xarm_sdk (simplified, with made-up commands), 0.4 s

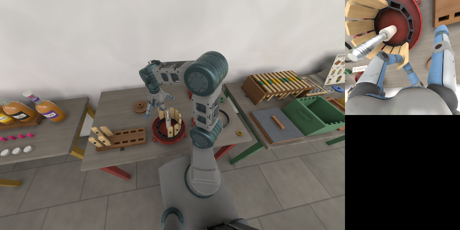R 493 126 190, 5 -11 -99, 88 47 0, 6, tips 0 -13 157, 105 0 153, 0 12 157, -105 0 153. Base. Head -12 54. Camera 12 148 761, 58 -12 -81, -21 -98 0
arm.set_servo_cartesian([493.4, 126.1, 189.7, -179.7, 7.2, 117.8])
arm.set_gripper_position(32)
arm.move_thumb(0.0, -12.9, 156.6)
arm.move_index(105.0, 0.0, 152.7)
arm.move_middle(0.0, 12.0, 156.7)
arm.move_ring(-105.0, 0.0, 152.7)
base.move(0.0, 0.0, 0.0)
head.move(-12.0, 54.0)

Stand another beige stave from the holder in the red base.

arm.set_servo_cartesian([492.8, 126.6, 170.2, -179.7, 7.2, 117.9])
arm.set_gripper_position(0)
arm.move_thumb(0.0, 0.2, 149.5)
arm.move_index(104.9, 0.0, 152.8)
arm.move_middle(0.0, -9.8, 142.8)
arm.move_ring(-104.9, 0.0, 152.8)
